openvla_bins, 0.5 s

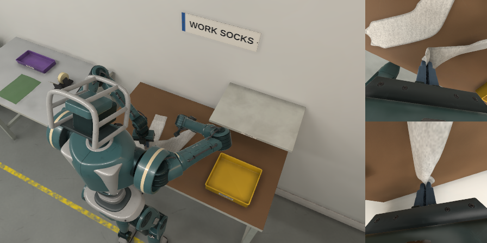R 73 27 1610, 37 13 92, -77 -51 38, 3. L -200 131 1541, 6 60 80, 99 6 -12, 3. Base. Camera 2221, -2 -60 -80

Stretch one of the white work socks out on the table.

44 87 125 127 100 90 0 76 122 99 127 106 87 0 128 128 128
